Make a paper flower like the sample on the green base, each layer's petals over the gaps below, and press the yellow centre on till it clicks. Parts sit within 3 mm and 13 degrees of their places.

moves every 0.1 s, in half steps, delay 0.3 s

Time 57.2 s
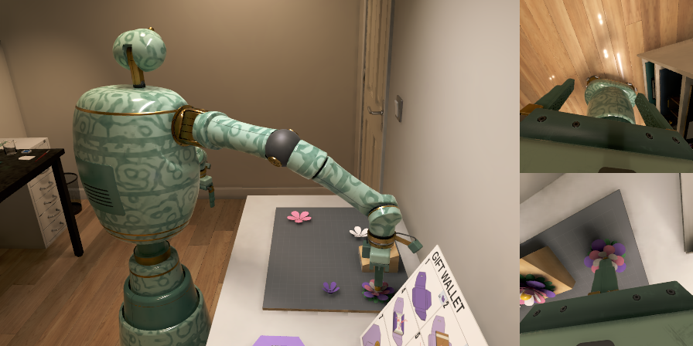C523 R567680485500600500470500405000e508586501 L426709675501600500582500443110e367663633

R500508500
hold
hold
hold
R498510500
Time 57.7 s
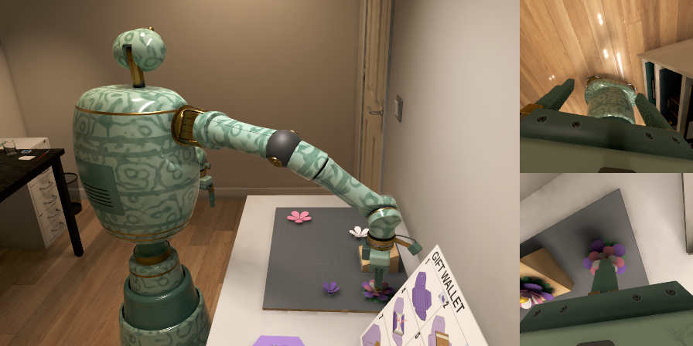C523 R567682485501600500470500405000e509587502 L426709675501600500582500443110e367663633

R498514500
R500516502
R500520502
R500522500
R500524500
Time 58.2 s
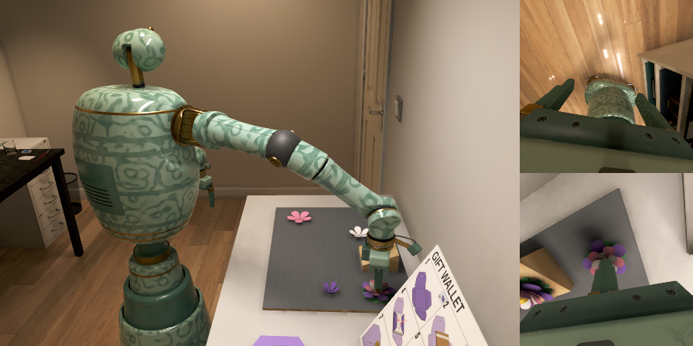C523 R567682485501600500470501405000e510587502 L425709675501600500582499443110e367663633

hold
hold
R498518502
R498514502
R500508502
R500504502
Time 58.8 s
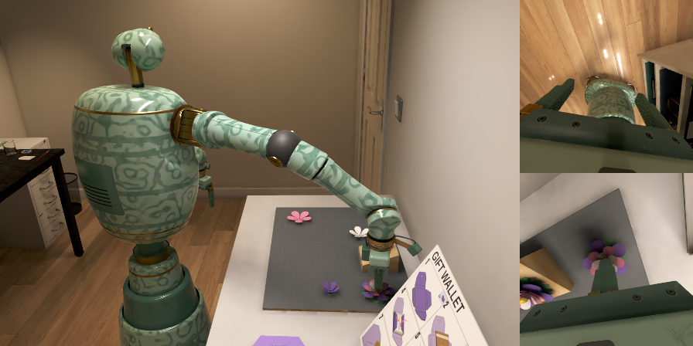C523 R567682485501600501470501405000e510588503 L425709675501600500582499443110e366663633

hold
hold
R498494500
R498480502
R494456503
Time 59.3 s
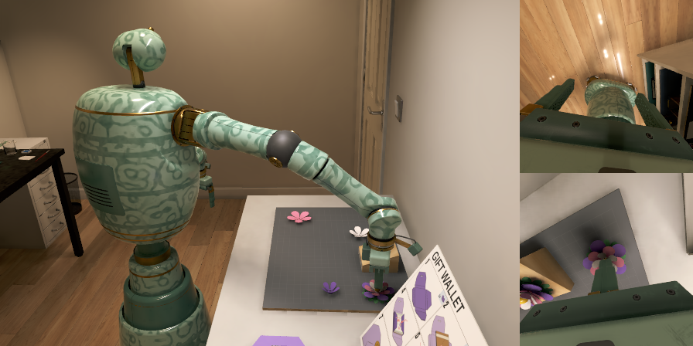C523 R567682485501600500470500405000e509587502 L426709675501600500582500443110e367663633

R489436506500500500540
R476428513500500500540
R467430518500500500540
R461446521500500500540
R462462523500500502540e461466479
